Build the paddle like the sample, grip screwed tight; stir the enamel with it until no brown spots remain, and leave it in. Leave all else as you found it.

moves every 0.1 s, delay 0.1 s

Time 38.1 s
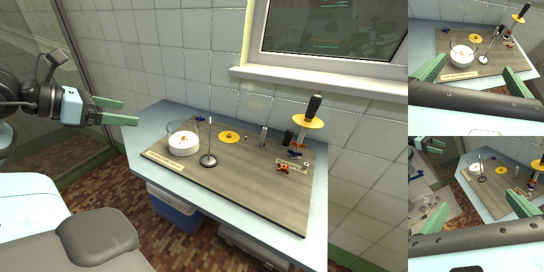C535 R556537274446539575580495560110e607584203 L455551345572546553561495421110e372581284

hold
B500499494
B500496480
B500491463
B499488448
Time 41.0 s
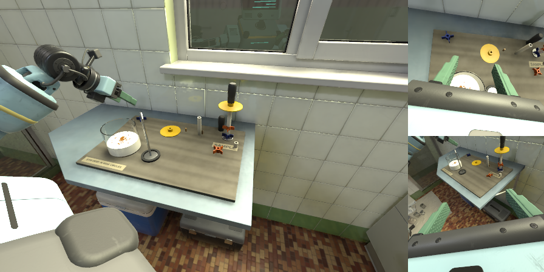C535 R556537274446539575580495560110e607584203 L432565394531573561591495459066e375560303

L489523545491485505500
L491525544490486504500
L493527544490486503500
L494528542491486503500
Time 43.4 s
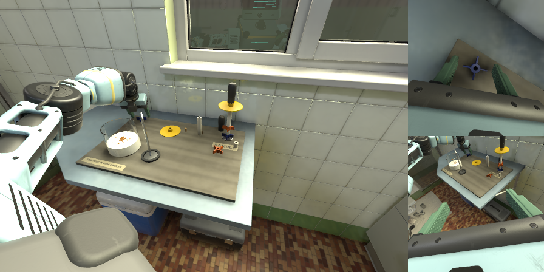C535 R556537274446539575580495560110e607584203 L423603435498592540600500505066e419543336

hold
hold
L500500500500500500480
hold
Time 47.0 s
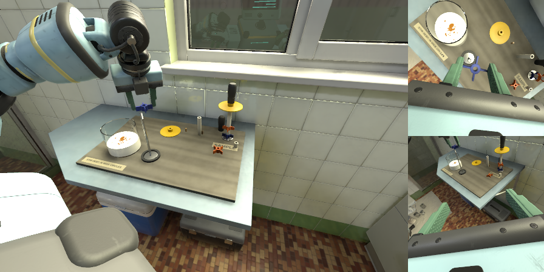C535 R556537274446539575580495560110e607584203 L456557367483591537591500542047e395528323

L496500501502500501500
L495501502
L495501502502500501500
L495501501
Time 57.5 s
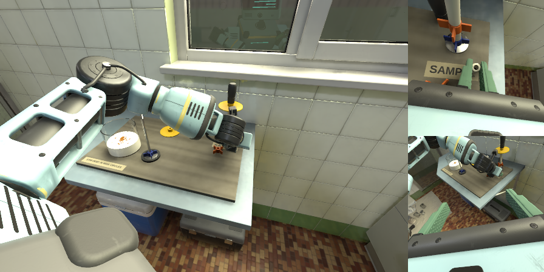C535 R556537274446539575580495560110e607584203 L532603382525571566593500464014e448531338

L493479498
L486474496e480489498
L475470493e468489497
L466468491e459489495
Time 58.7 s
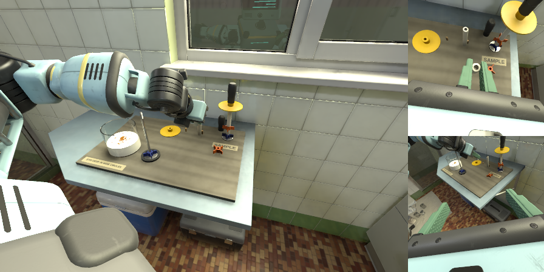C535 R556537274446539575580495560110e607584203 L493571371525571566593500464014e402528327

L453480489
L453480489
L456481489
L461483491
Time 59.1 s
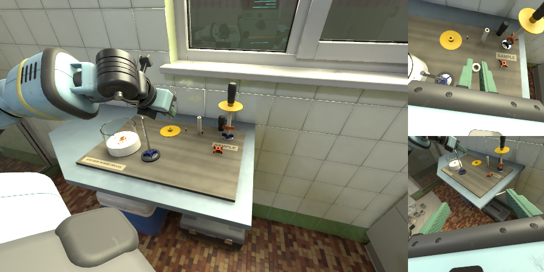C535 R556537274446539575580495560110e607584203 L470561366526571566593500464014e383547315

L471488494
L482492496
L491496498e497503496
Le498499498
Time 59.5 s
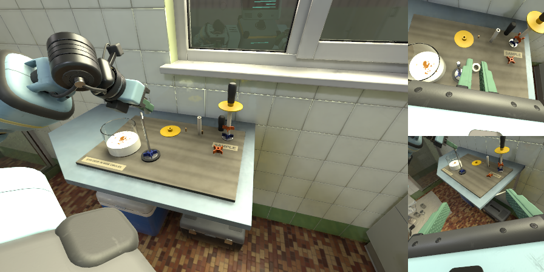C535 R556537274446539575580495560110e607584203 L460556363525571566593500465014e380554311

hold
hold
hold
L499500502
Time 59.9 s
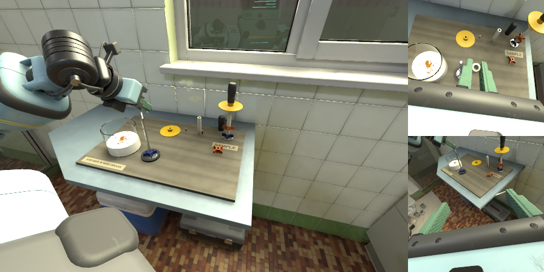C535 R556537274446539575580495560110e607583203 L459556363525571566594500465014e379553310

L497500503501500500500
L496500504
L496500504
L496500504501500499500
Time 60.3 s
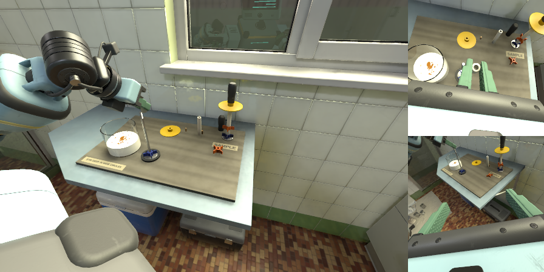C535 R556537274446539575580495560110e607583203 L458556364525570567594500465014e379554310

L496501503
L496501503501500500500
L496500504501500500500
L496500504
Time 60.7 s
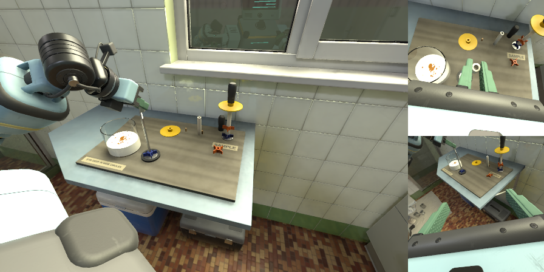C535 R556537274446539575580495560110e607583203 L456556366526569568594500465014e379556309

L496500504501500500500
L496501504
L496501503501500499500
L496501503
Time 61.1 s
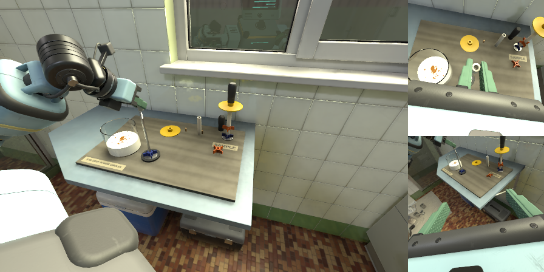C535 R556537274446539575580495560110e607583203 L454556368526568568594500465014e378558308

L497502503
L498503502501500500500
L499505501
L500505500
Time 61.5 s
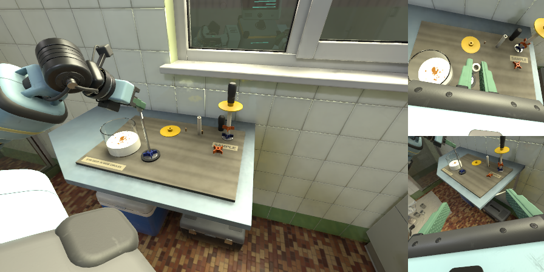C535 R556537274446539575580495560110e607583203 L453557369526567569593500464014e377560307

L500505500
L500505500
L500506500
L500506499
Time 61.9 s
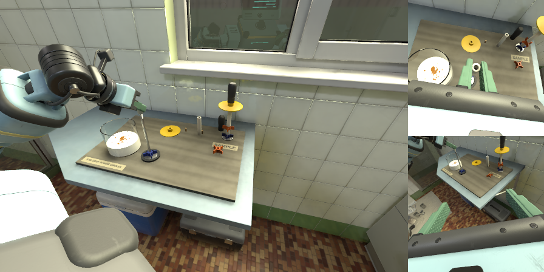C535 R556537274446539575580495560110e607583203 L453559369526567569593500464014e377561306

L499505499
L499505499
L500506499
L500506499
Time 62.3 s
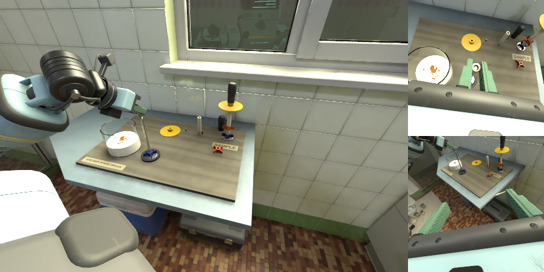C535 R556537274446539575580495560110e607583203 L453562368526567569593500464014e377563305

L500505500
L500505500
L500504500
L500502500
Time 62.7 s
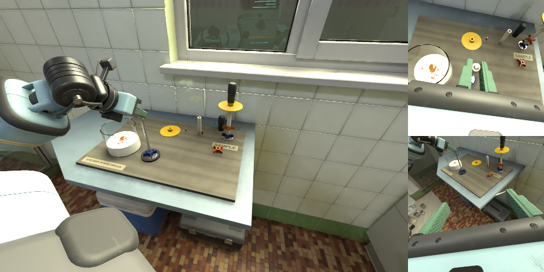C535 R556537274446539575580495560110e607583203 L453564368526567569593500464014e376564304

L500501500
hold
hold
L500506501498500501500
L501514502496500501500
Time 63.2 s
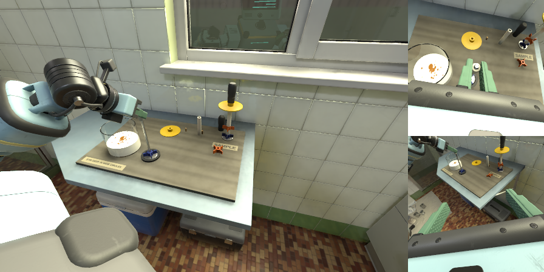C535 R556537274446539575580495560110e607583203 L453565368526567569593500464014e376564304

L501526502497500501500e496501494
L500535501498500501500e495506490
L500540500
L500541500
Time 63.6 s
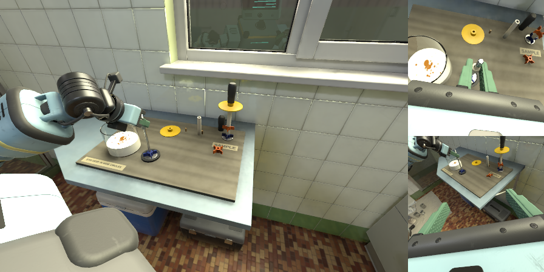C535 R556537274446539575580495560110e607584203 L453575369525571566593500464014e375565301

L500540500
L500538499
L500529500
L499519500
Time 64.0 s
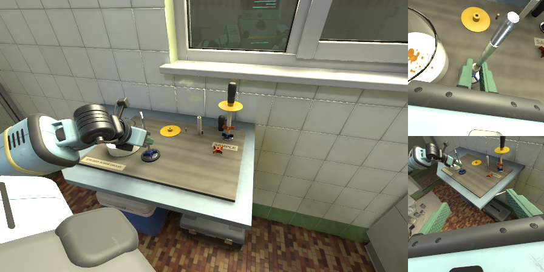C535 R556537274446539575580495560110e607583203 L454592368525571566593500464014e374570296

L500509500
hold
hold
hold
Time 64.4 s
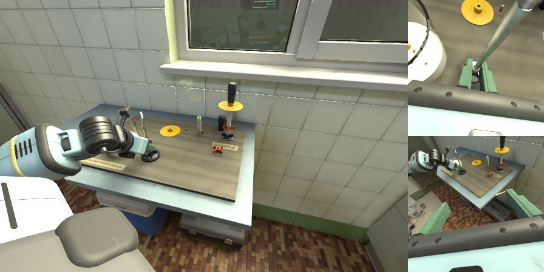C535 R556537274446539575580495560110e607583203 L453598368525571566593500464014e373571295

L500500500
L500500500500499500523
hold
L500500500500500500500
hold
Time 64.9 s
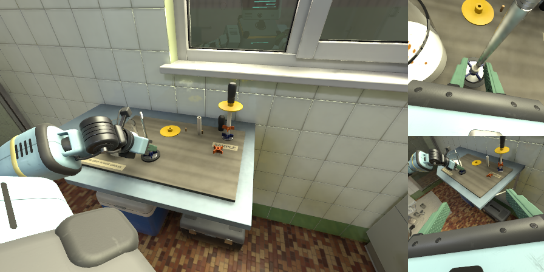C535 R556537274446539575580495560110e607583203 L453598368525571566594500465037e373571295

L499498497
L497494492
L495487487e496502491
L493480483500501500500
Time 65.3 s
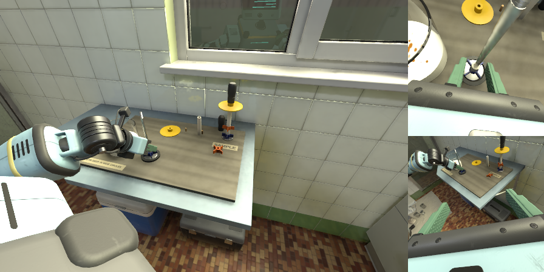C535 R556537274446539575580495560110e607583203 L452596366525571566594500465037e372572293

L494474486499503501528
L497470496498505501500
L501464506497507501500
L504458513497508501500
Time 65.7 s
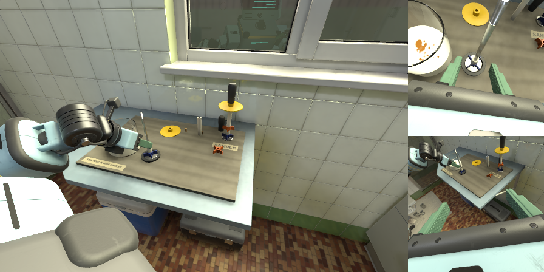C535 R556537274446539575580495560110e607584203 L451584362528572563591500460065e373571294

L510455517497509502500
L516458521497510502500
L524468522497511502500
L533481522497510502500
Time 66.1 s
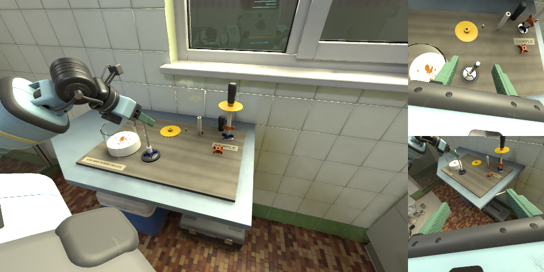C535 R556537274446539575580495560110e607584203 L456566371534576555585500447065e378557308

L541496518497509502500
L546508513497508502500
L546519508498508502500
L546525503498507501500
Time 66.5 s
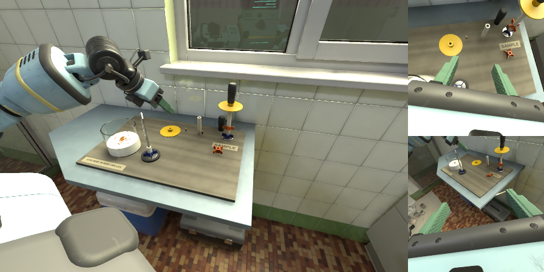C535 R556537274446539575580495560110e607584203 L471564377538580547578500437065e385543317

L544529499498506501500e527481519
L543531497499506501500
L542533495499506501500
L541532493499505501500
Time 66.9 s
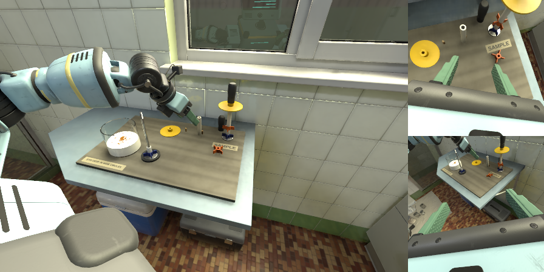C535 R556537274446539575580495560110e607584203 L491576377541582541571500429065e397533325

L538532491499505501500
L535529492499505501500
L528524493499504501500
L519517495
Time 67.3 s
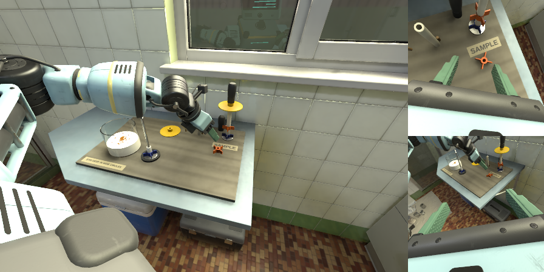C535 R556537274446539575580495560110e607583203 L507589374542583536565500424065e412528332

L510509497500501500500
L504503498
hold
hold
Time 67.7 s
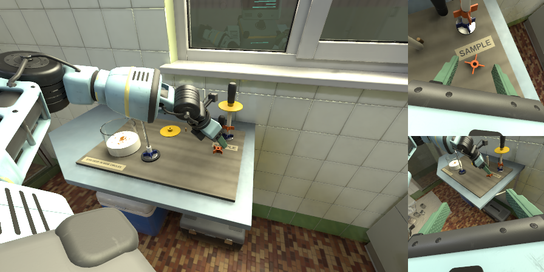C535 R556537274446539575580495560110e607584203 L513594373542584535563500423065e418528334

hold
L501504501
L502509502
L503516503
L504519504500501500500
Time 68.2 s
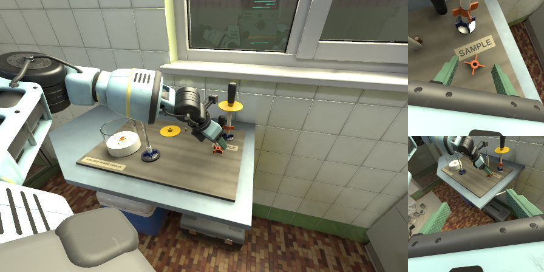C535 R556537274446539575580495560110e607584203 L513596373542584535563500423065e419528335

L504517503
L503512502
L501506501
hold
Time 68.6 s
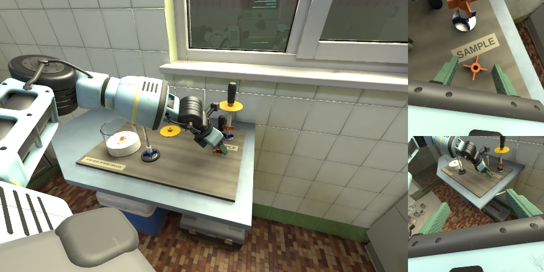C535 R556537274446539575580495560110e607584203 L515604374542584534563500422065e422530336

L500500500
L500500500500500500480
hold
hold
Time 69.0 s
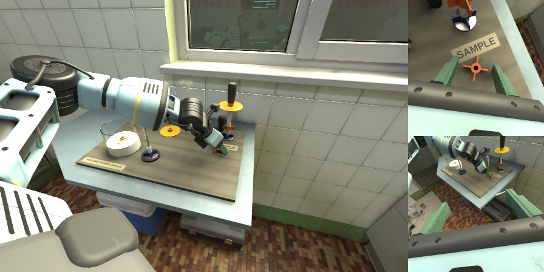C535 R556537274446539575580495560110e607584203 L515604374542584534563500422057e422530336

hold
L500496500
L500490500500499500500e496500499
L500487500500497500500
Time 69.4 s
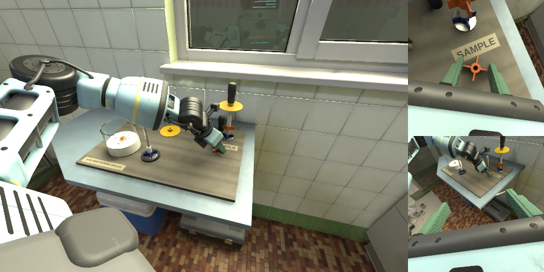C535 R556537274446539575580495560110e607584203 L515602374542584534563500422047e422530336

L499488500500493500500
L497486500500489500500
L495484499500486500500
L494481498500483500500
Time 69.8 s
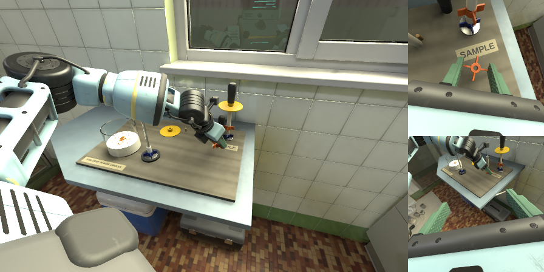C535 R556537274446539575580495560110e607584203 L514596374538584540572500431047e421528335

L493479498499482500500
L491476497499482500500
L488474496500482500500
L485472495500482501500
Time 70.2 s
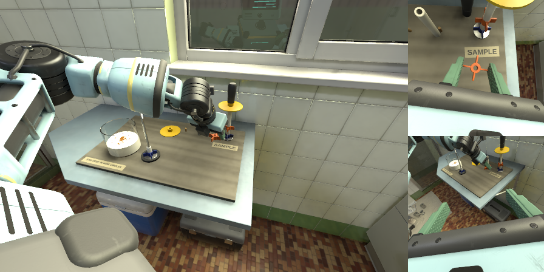C535 R556537274446539575580495560110e607584203 L509585373525584549590500456047e422522334

L482471494500482501500
L479470493500483500500e493492495
L474470493499483500500
L469471494499482500500
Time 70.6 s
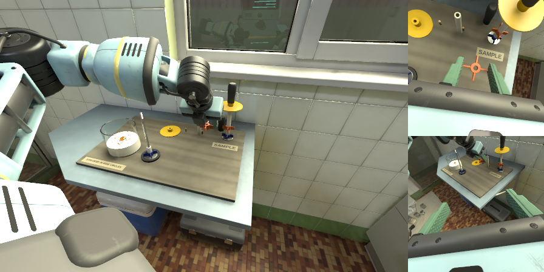C535 R556537274446539575580495560110e607584203 L500572370511584553598500481047e418518331

L465472494500482500500
L461475494500482501500
L457479494499482501500
L454483495500482501500
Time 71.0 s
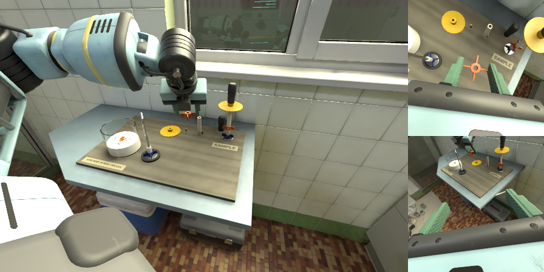C535 R556537274446539575580495560110e607584203 L486562368498584555600500505047e412516328

L452488496500482500500
L452492497499482500500
L454495498499484501500
L462498499500487501500
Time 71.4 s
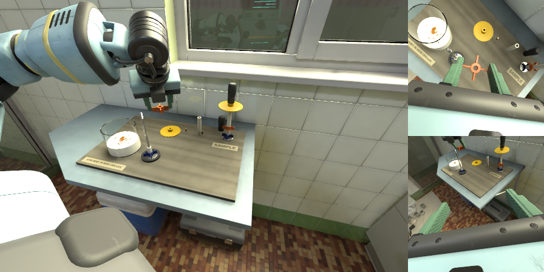C535 R556537274446539575580495560110e607584203 L466557366484584552595499531047e401520324

L474500500500491501500
L485501500500495501500
L494500500
hold
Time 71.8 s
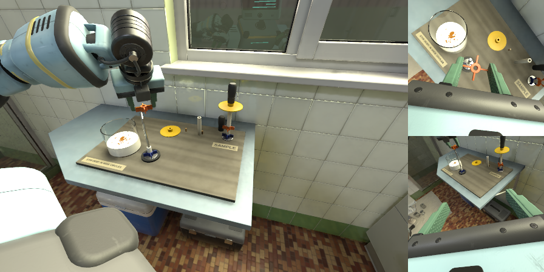C535 R556537274446539575580495560110e607584203 L456556366477584550591500542047e395525322

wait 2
L499501501
L497501502501500500500
L496501503
L496501503502500501500
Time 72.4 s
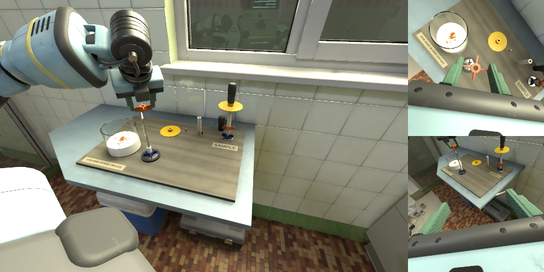C535 R556537274446539575580495560110e607584203 L455557366477583550591500542047e394526321

L496500503
L495500503502500501500
L495501503
L496502503502500501500
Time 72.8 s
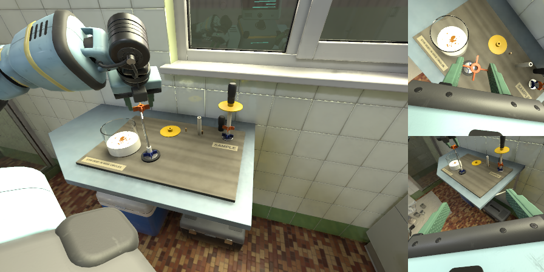C535 R556537274446539575580495560110e607584203 L453557368476582552591500542047e393527321

L497503502
L498504501
L499505500
L500505500
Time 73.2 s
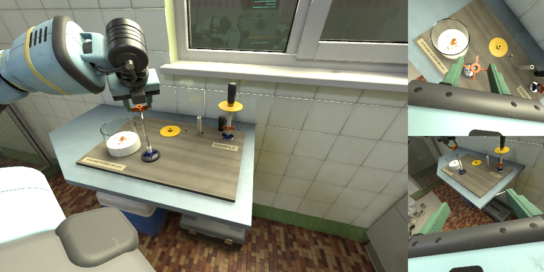C535 R556537274446539575580495560110e607584203 L452558369475581554591500542047e392529321

L500505500
L500505500
L500506499
L500506499
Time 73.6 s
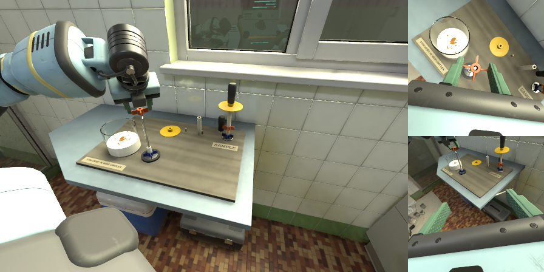C535 R556537274446539575580495560110e607584203 L452560368475581554591500542047e392530321

L501505499
L501505499
L500505500
L500505500
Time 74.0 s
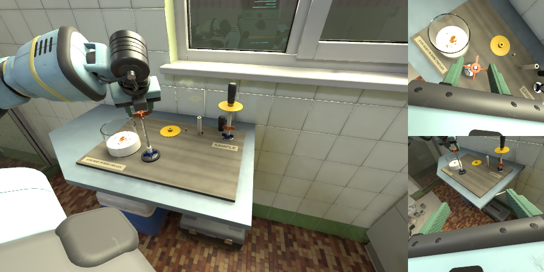C535 R556537274446539575580495560110e607584203 L452563368475581554591500542047e392531321

L500505500
L500505500
L500504500
hold
